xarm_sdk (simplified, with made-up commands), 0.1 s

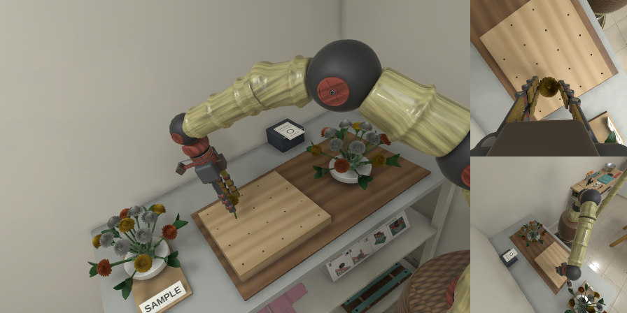R 500 457 127, -5 -20 -98, -97 23 0, 45. Base. Camera -161 455 761, 81 -5 -59, -21 -96 -20
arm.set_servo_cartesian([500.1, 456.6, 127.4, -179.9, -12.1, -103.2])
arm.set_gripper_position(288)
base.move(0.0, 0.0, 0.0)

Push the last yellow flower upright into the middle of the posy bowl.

arm.set_servo_cartesian([500.1, 457.0, 127.4, -179.9, -12.1, -103.2])
arm.set_gripper_position(222)
base.move(0.1, -0.1, 0.0)
